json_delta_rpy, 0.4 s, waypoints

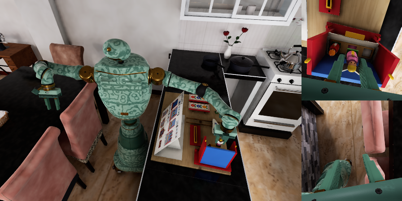R 310 -382 365, 33 0 -94, 0 -100 0, 46. L 403 627 226, 1 0 -100, 17 98 0, 31. Base. Camera 980 252 1071, -73 -5 -68, -6 100 -1

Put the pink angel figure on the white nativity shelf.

{"right": {"position": {"x": 0.2, "y": 0.6, "z": -0.2}, "rotation": {"roll": -0.3, "pitch": 0.6, "yaw": 0.1}}, "left": {"position": {"x": 3.9, "y": 2.2, "z": -34.0}, "rotation": {"roll": 0.6, "pitch": 0.8, "yaw": 0.1}, "grip": 0.13}}
